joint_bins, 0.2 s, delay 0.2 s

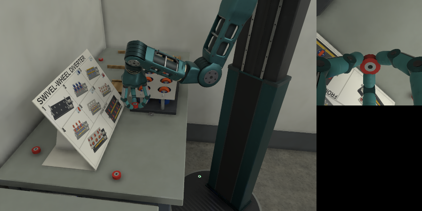R joints 25 11 106 -43 -111 -108, 369 -212 115, 1 0 -100, 43 90 1, 22, tips 0 -18 151, 17 10 151, -17 10 152. Torso joints 811. Base. Camera 805 467 632, -53 -65 -55, -78 63 1

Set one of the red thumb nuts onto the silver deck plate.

155 120 142 135 139 105 12 128 127 129 128 128 129 128 128 129 128 128 128 128
